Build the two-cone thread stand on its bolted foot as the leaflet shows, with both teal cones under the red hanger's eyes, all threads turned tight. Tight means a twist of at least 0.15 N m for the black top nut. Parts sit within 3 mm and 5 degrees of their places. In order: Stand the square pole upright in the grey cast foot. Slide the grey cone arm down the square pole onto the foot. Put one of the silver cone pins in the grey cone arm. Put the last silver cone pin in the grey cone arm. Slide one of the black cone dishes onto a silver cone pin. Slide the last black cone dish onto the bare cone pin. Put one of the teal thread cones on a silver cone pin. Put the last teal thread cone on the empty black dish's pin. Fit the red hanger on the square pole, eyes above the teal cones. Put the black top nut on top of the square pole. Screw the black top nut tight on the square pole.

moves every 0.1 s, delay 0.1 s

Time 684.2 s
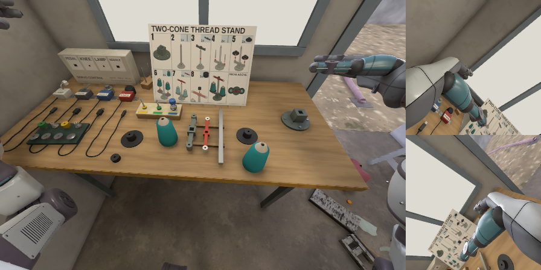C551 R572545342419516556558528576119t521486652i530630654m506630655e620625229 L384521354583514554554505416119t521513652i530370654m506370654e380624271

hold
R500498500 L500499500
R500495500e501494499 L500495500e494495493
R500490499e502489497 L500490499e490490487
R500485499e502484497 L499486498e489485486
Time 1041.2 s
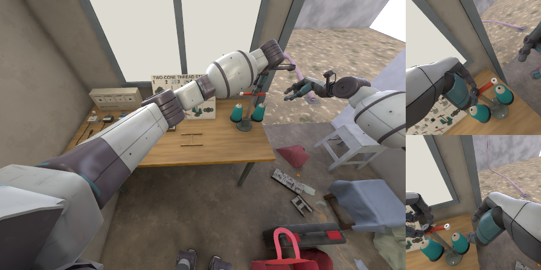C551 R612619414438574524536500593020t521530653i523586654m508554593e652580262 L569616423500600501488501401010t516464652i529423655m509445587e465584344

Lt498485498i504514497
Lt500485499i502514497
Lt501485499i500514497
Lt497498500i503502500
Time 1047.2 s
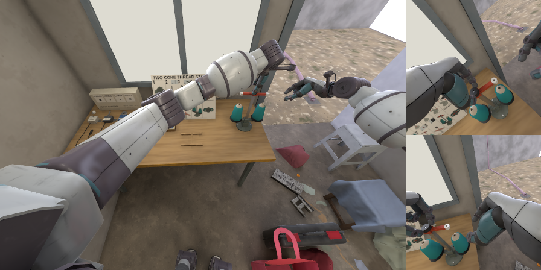C551 R612619414438574524536500593020t521530653i523586654m508554593e652580262 L569616423500600501488501401007t512462652i533425655m509445587e465584344

Li500514497
Lt497497500i503503500
Lt496501500i504500500
Lt495502500i504498500
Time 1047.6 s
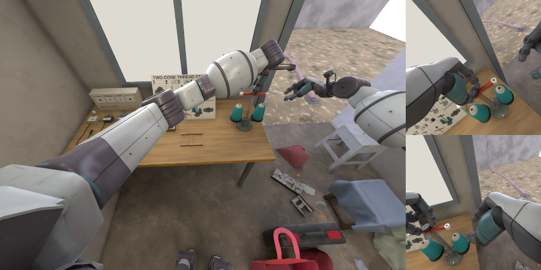C551 R613619414438574524536500593020t521530653i523586654m508554593e652580262 L569616423500600501488501401000t505457653i539429655m509445587e465584344

Lt499504500i500495500
Lt507508500i494492500
Lt514510500i487491500
Lt517508500i485493500
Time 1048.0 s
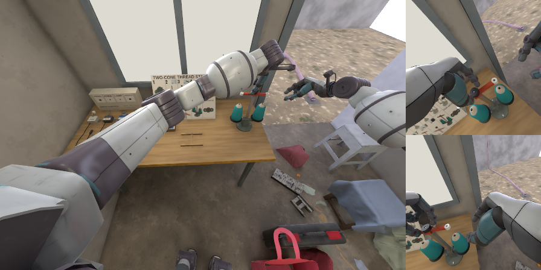C551 R612619414438574524536500593020t521530653i523586654m508554593e652580262 L569616423500600501488501401009t507463653i537422655m509445587e465584343

Lt512502499i489498499
Lt506495499i495506499
Lt503489498i499512498
Lt502487498i501513498
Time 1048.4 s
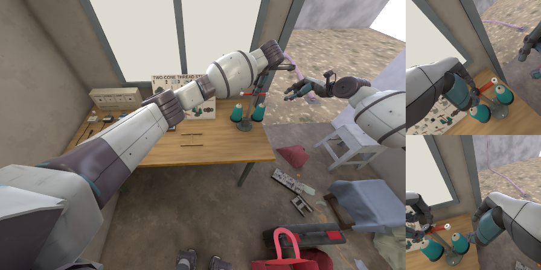C551 R612619414438574524536500593020t521530653i523586654m508554593e652580262 L569616423500600501488501401013t521466652i524421654m509445587e465584344

Lt499488498i502512497
Lt498488498i503511497
Lt496488497i504512496
Lt496487497i505513496
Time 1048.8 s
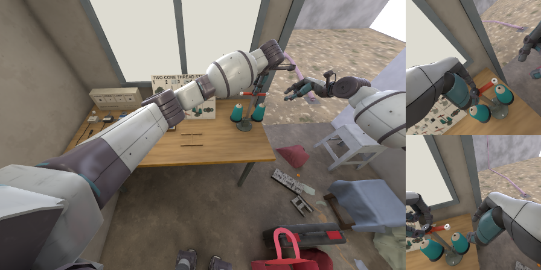C551 R612619414438574524536500593020t521530653i523586654m508554593e652580262 L569616423500600501488501401011t520465653i525422655m509445587e465584344

Lt496486497i506513496
Lt496485498i505514497
Lt497484498i504515497
Lt498484498i501514497
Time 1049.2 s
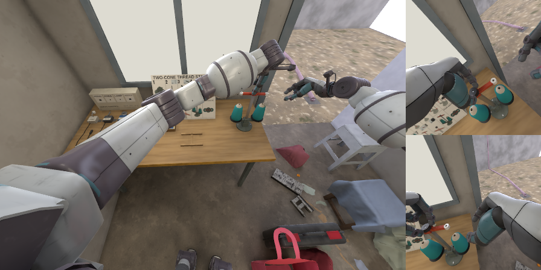C551 R612619414438574524536500593020t521530653i523586654m508554593e652580262 L569616423500600501488501401006t512461653i534426655m509445587e465584344

Li500511497
Lt501494500i501503499
Lt496500500i504495501
Lt493504500i507491502
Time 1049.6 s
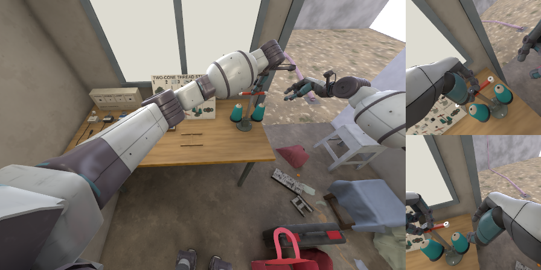C551 R612619414438574524536500593020t521530653i523586654m508554593e652580263 L569616422500600501488501401000t509456653i537436653m509445587e465584344

Lt495505500i504490502
Lt503508500i497490501
Lt511510499i488490500
Lt516508499i484492500
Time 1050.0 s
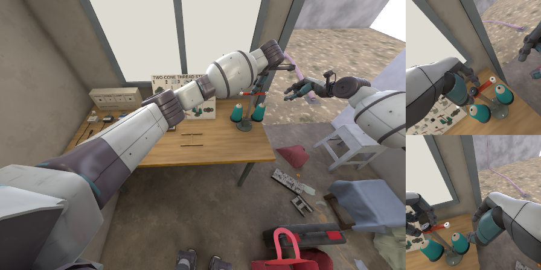C551 R612619414438574524536500593020t521530653i523586654m508554593e652580262 L569616423500600501488501401009t506462653i538423655m509445587e465584343

Lt499499500i502501500
Lt499499501i502500500m500500502
Lt505501501i494498500m499501505
Lt510503500i490496500m499501505
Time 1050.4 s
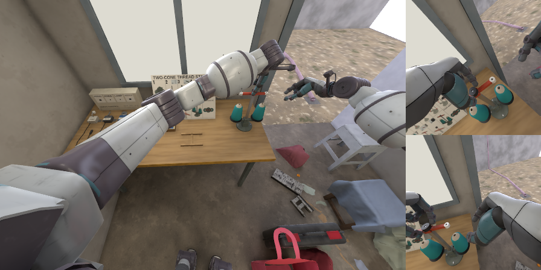C551 R613619414438574524536500593020t521530653i523586654m508554593e652580262 L569616423500600501488501401014t512466653i533419655m509445589e465584344

hold
Li497499500
hold
hold
hold
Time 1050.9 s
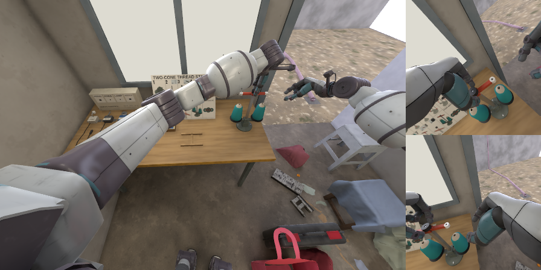C551 R612619414438574524536500593020t521530653i523586654m508554593e652580262 L569616423500600501488501401018t521468653i523415655m508446593e465584344

hold
L500500500500495499500t500501500
L500500501500490499500
L499501501500487500500
L499501501500485500500
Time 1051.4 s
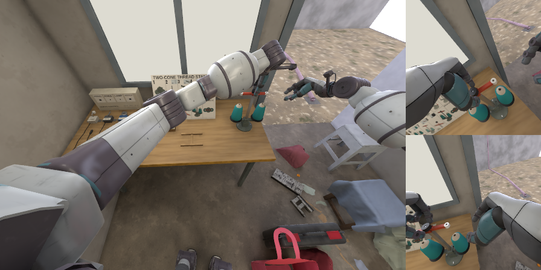C551 R613619414438574524536500593020t521530653i523586654m508554593e652580262 L569616423501600501497501400018t521469653i523415655m508446593e467584343

L500500501500485500500
L500500501500485501500
L499500501500487501500
L500500501500490500500
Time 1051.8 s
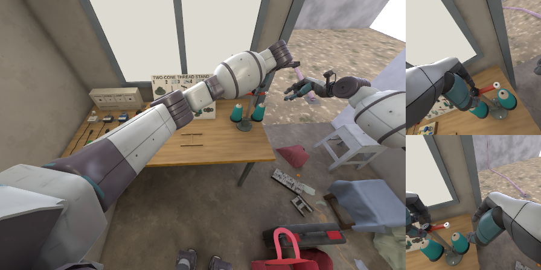C551 R612619414438574524536500593020t521530653i523586654m508554593e652580262 L569616423501600500519500402018t521469653i523415655m508446593e473584342

L500500501500492500500
L500500500500494500500
hold
L499500500500499501500
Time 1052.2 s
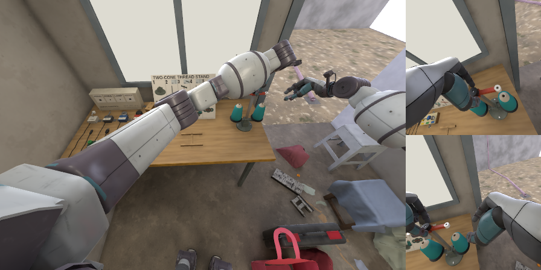C551 R612619414438574524536500593020t521530653i523586654m508554593e652580262 L569616424502600500529500404018t521469653i523415655m508446593e477583341

hold
hold
Lt500499500i500503500
Lt500495500i500506500
hold
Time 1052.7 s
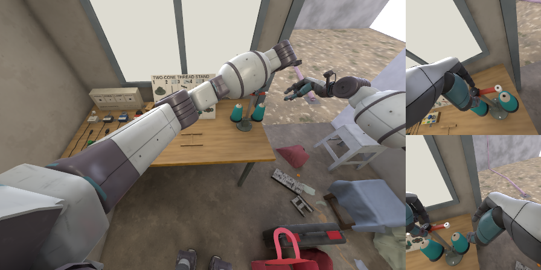C551 R612619414438574524536500593020t521530653i523586654m508554593e652580262 L568616424501600500530500405018t521469653i523416655m508446593e477583341

Lt500496500i501506500
Lt501497499i501506498
Lt501485496i502516495m500500497
Lt502474492i504525491m500501496
Lt503470490i505528489
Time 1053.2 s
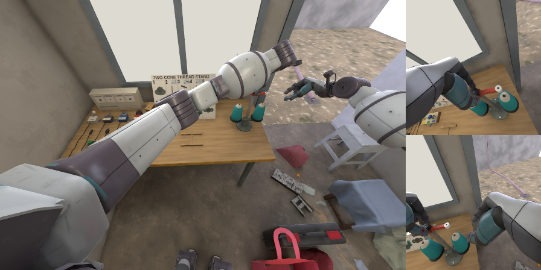C551 R612619414438574524536500593020t521530653i523586654m508554593e652580262 L568616424501600500530500405011t522465653i523422655m508446592e477583341

Li505528489m500500496
Lm501500496
Lm501500496
Lm500500496
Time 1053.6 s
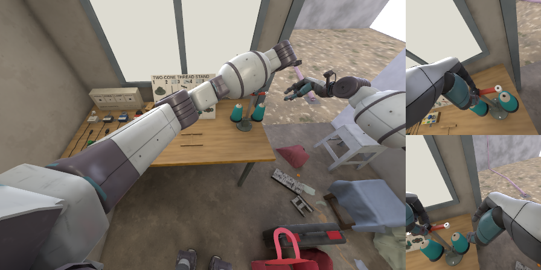C551 R612619414438574524536500593020t521530653i523586654m508554593e652580262 L568616424501600500530500405010t521464653i523422654m509446587e477583341

hold
Lm500500496
L501499499500504499500e494498502
L501499498500509499500
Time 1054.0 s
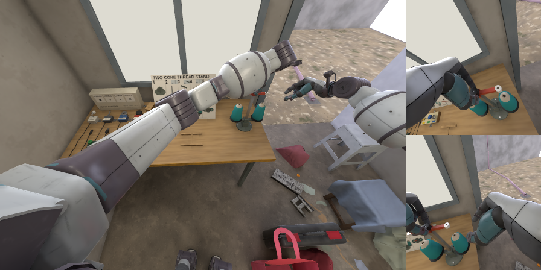C551 R612619414438574524536500593020t521530653i523586654m508554593e652580262 L568616424501600500530500405010t521464653i523422654m509446582e477583341

L500499498500511500500m500499498
L500501498500511500500
L501500499500511500500
L500500499500511500500
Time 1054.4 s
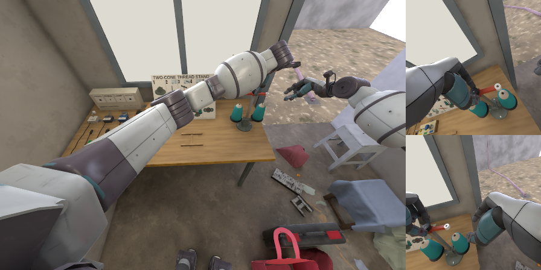C551 R613619414438574524536500593020t521530653i523586654m508554593e652580262 L569616423501600500516500401010t522464653i523422654m509445579e473584342

L501500500500511499500
L500500500500511499500
L500500500499511500500
L500500500499511500500
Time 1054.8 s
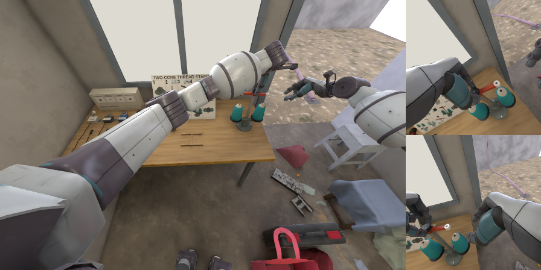C551 R613619414438574524536500593020t521530653i523586654m508554593e652580262 L569616423501600501500501400010t524464653i523423654m509445579e468585343

L500500500500508499500
L500500500500506499500
L500500500500504500500
L500500500500504500500t498471490m500499500
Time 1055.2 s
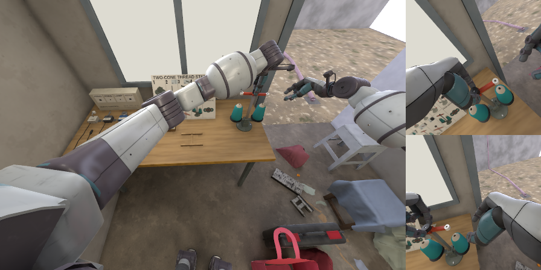C551 R613619414438574524536500593020t521530653i523586654m508554593e652580262 L569616423501600500488500401010t525464653i523422654m509445579e465585343

L501500500500504500500
L500500500500504500500
L500500500500504500500
L500500500499504499500
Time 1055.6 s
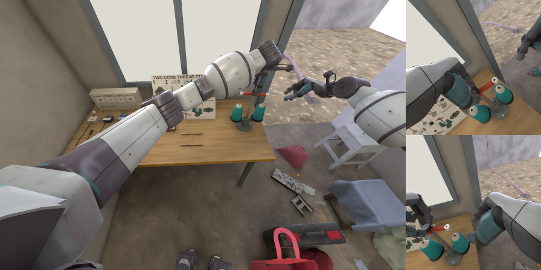C551 R613619414438574524536500593020t521530653i523586654m508554593e652580262 L569616423501600501483501401010t525464653i523422654m509444579e464585343

L501500500499504499500
L501500500500504500500
L500500500500504500500
L500500500500504500500t497472490i505529489e495497502
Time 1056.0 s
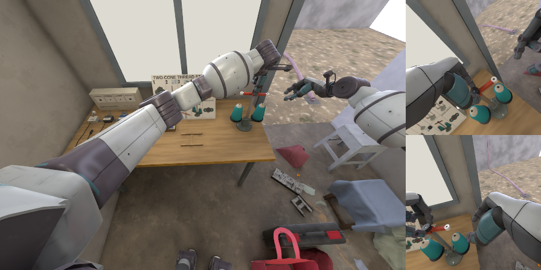C551 R613619414438574524536500593020t521530653i523586654m508554593e652580262 L569616423501600500478500402010t525464653i523422654m509444579e463586344

L500500500500504500500
L500500500500505500500
R500500500 L500500500500500500500
hold
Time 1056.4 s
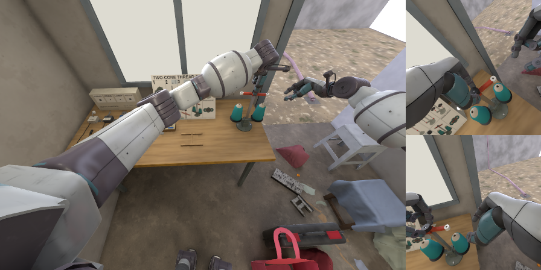C551 R613619414438574524536500593020t521530653i523586654m508554593e652580262 L569616423501600500473501404010t525464653i523422655m509444579e461585344

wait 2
Lt496472490
hold
L500500500500503500500
L500500500500507500500
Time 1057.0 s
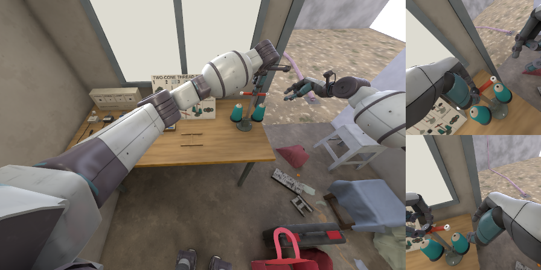C551 R613619414438574524536500593020t521530653i523586654m508554593e652580262 L569616423501600501475501403010t523464653i523422655m509444579e462585344

L500500500500507500500
hold
hold
hold
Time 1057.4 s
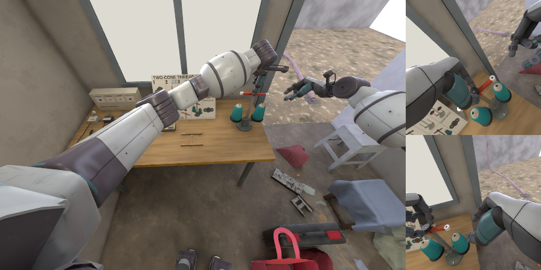C551 R613619414438574524536500593020t521530653i523586654m508554593e652580262 L569616423501600501469501405010t523463653i523422655m509444579e460585344

L500500500500504500500
L500500501500508500500
hold
hold
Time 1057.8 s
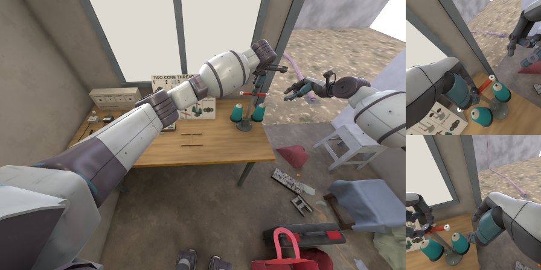C551 R612619414438574524536500593020t521530653i523586654m508554593e652580262 L569616423501600501464501407010t523463653i523422655m509444579e459585344

L500500500
hold
L500500500500502500500
L500500500500505500500
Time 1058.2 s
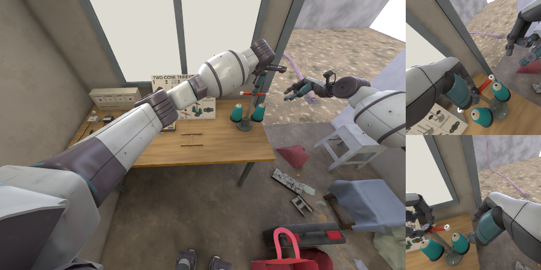C551 R612619414438574524536500593020t521530653i523586654m508554593e652580262 L569616423501600501463501407010t523463653i523422655m509444579e459585344

L500500500499508500500
hold
L500500501500503500500
hold
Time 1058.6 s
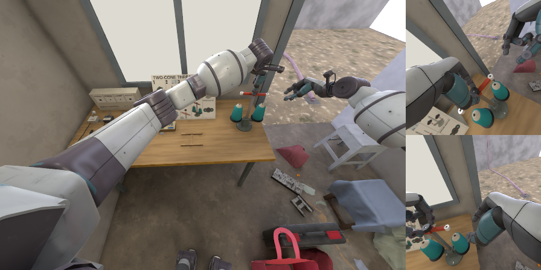C551 R613619414438574524536500593020t521530653i523586654m508554593e652580262 L569616423501600500456501410010t523463653i523422655m509444579e458585344

hold
L499500500500504500500
L500500500500508500500t496472490
hold
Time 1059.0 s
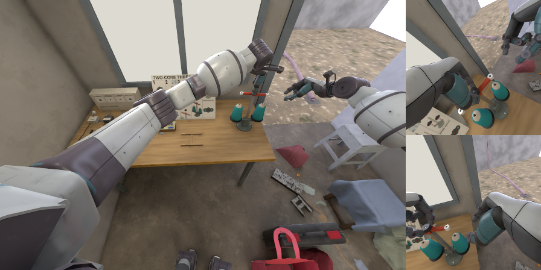C551 R612619414438574524536500593020t521530653i523586654m508554593e652580262 L569616423501600501454501411010t523463653i523422655m509444579e458585344

hold
hold
L500500500499505500500
L500500500499509500500
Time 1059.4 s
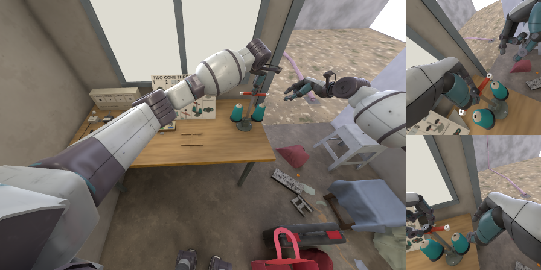C551 R612619414438574524536500593020t521530653i523586654m508554593e652580262 L569616423501600501450501413010t523463653i523422655m509444579e457585344

hold
L500500500500503499500
L500500500
L500500500500501500500
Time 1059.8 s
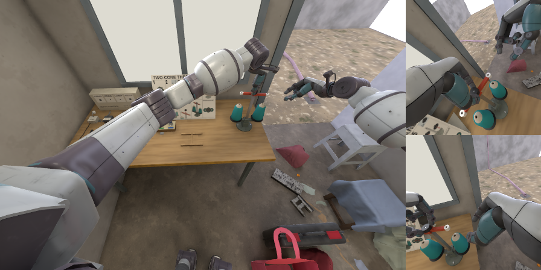C551 R612619414438574524536500593020t521530653i523586654m508554593e652580262 L569616423501600501444501417010t523463653i523422655m509444579e456585344

Lt496479493i504523492
Lt498493498i501508498
Lt500501500i500499500
hold
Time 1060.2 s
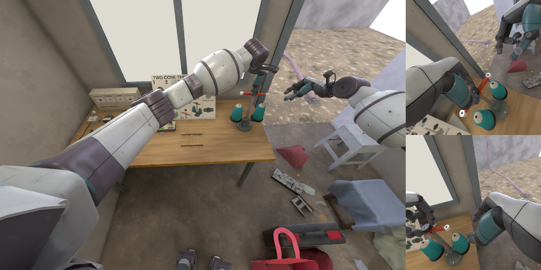C551 R612619414438574524536500593020t521530653i523586654m508554593e652580262 L569616423501600501444501417011t523464653i523422655m509444579e456585345

hold
Lt499500500i500500499
Lt500503500i500498500
Lt499505500i499495500m500501504
Lt498505500i499495500m500500507
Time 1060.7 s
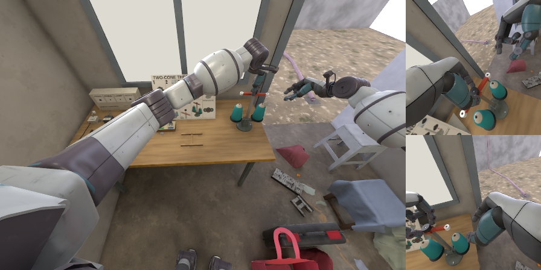C551 R612619414438574524536500593020t521530653i523586654m508554593e652580262 L569616423501600501443501418015t523466653i523419655m509444579e456585345

Lt499501500m500500507
L500500500500499500500t499499500i500499500m499500507
L500500500500493500500m500500503
L500500500500486500500m500500503e505498500
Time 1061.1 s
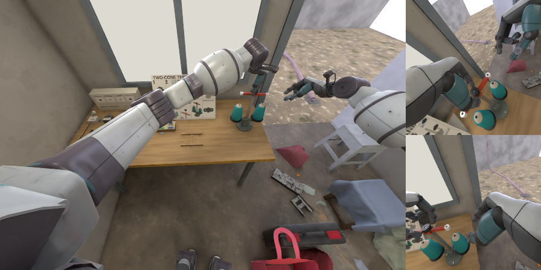C551 R612619414438574524536500593020t521530653i523586654m508554593e652580262 L569616423501600501444501417020t522470653i522414655m509445587e456585345

L500500500500481500500m500500503
L499499501500478501500
L500501501500477501500m500500502
L500501501500477501500m500500502
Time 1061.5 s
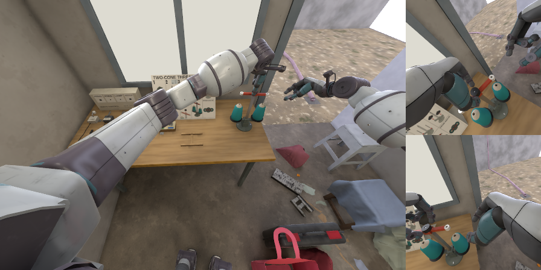C551 R613619414438574524536500593020t521530653i523586654m508554593e652580263 L569616423501600500466501406019t522469653i523414655m509445591e460585344

L500500501500477501500
L499500501500477501500
L500500501500477501500
L500500500500478501500e521494498
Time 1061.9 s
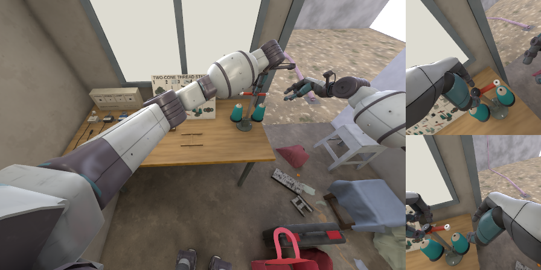C551 R612619414438574524536500593020t521530653i523586654m508554593e652580262 L569616424501600500499500400019t522469653i523414655m509445593e468585343

L500500500501481501500
L500500501501484501500
L500499501500491501500
L500499500500497500500
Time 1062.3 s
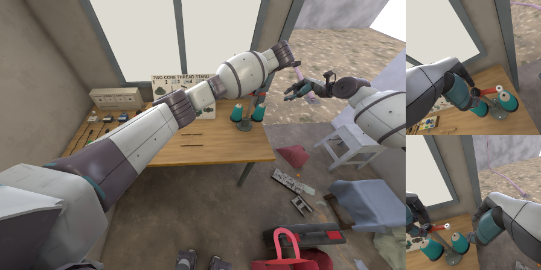C551 R612619414438574524536500593020t521530653i523586654m508554593e652580262 L568616424501600500527500404019t522469653i523414655m509445593e476583342

hold
hold
hold
hold
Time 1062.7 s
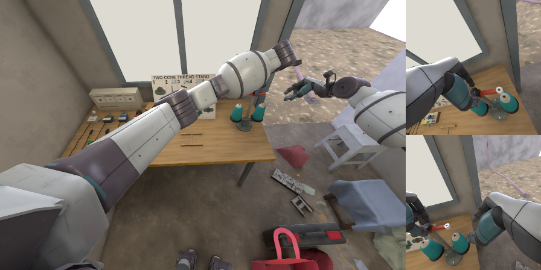C551 R612619414438574524536500593020t521530653i523586654m508554593e652580262 L568616424501600500530500405019t522469653i523414655m509445593e477582342

hold
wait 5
L501500499
L502500498
hold
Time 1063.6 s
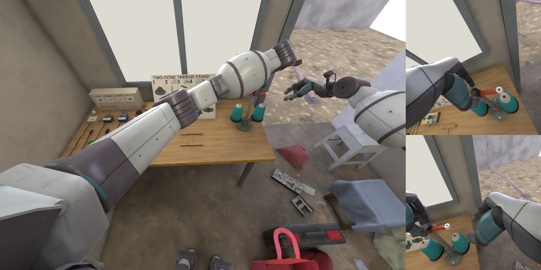C551 R612619414438574524536500593020t521530653i523586654m508554593e652580262 L569616424501600500530500405019t522469653i523414655m509445593e477582342

L501500500500500501500
hold
hold
Lt500499500i500501500
